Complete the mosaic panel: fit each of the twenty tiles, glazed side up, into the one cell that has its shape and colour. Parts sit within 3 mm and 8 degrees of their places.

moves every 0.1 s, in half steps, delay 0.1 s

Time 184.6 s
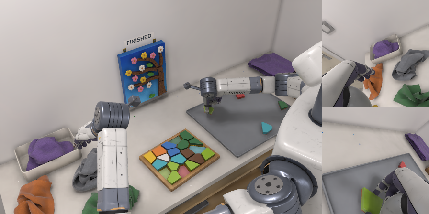C539 R550740531499600497533504594021t515522624i515571626m506545563r490543556l478542551e625686503 L450668404500600500579500438096t515512623i521394624m504394625r488393622l472396602e476663318

R472500455497460500500
R472500455497460500500
R470500454497460500500
R470500454497460500500e502494504
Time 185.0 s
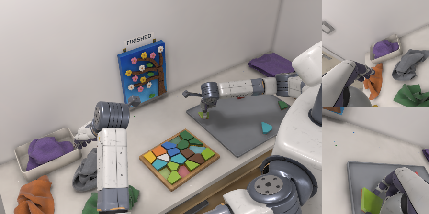C539 R544740521500600495505505600021t515522624i515571626m506545563r490543556l478542551e626687503 L450667404500600500579500438096t515512623i521394624m504394625r488393622l472396602e476663318

R470500454497460500500
R472500455497460500500
R469498455497460500500
R469498455497460500500
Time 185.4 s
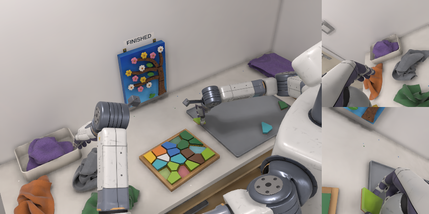C539 R538740512502600494477507597021t515522624i515571626m506545563r490543556l478542551e625686503 L450668404500600500579500438096t515512623i521394624m504394625r488393622l472396602e476663318

R469500455497460500500
R470500454497460500500
R470500454497460500500
R470500454497460500500
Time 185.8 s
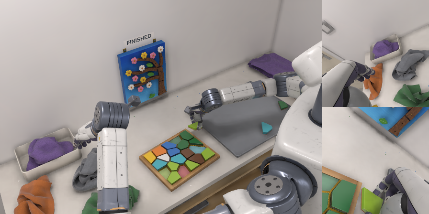C539 R532740503504600493451508587021t515522624i515571626m506545563r490543556l478542551e624686503 L450668404500600500579500438096t515512623i521394624m504394625r488393622l472396602e476663318

R470500454498460499500e485494503
R470500454498460499500
R470500454498460499500
R470500454498460499500
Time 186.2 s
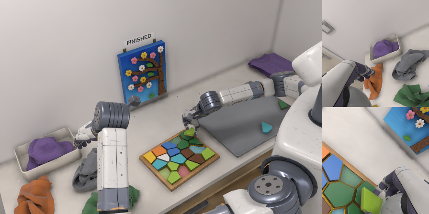C539 R526740493507600493428510569021t515522624i515571626m506545563r490543556l478542551e620686503 L450668404500600500579500438096t515512623i521394624m504394625r488393622l472396602e476663318

R470498454498460499500
R470498454498460499500
R470500454498460499500
R469500455498462499500
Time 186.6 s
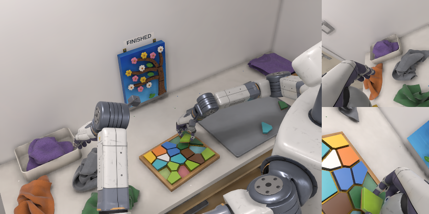C539 R520740484510599495412511546021t515522624i515571626m506545563r490543556l478542551e615686502 L450667404500600500579500438096t515512623i521394624m504394625r488393622l472396602e476663318

R470500454498460499500
R470500454498460499500e467492497
R470500454498460499500t500511498i502488497
R470498454498460499500
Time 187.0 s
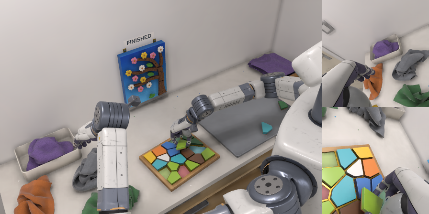C539 R514740475512599497403513520021t515522624i515571626m506545563r490543556l478542551e608685502 L450667404500600500579500438096t515512623i521394624m504394625r488393622l472396602e476663318

R471500452500460497500
R470498454500460497500
R470500454500460497500
R470500454501460498500
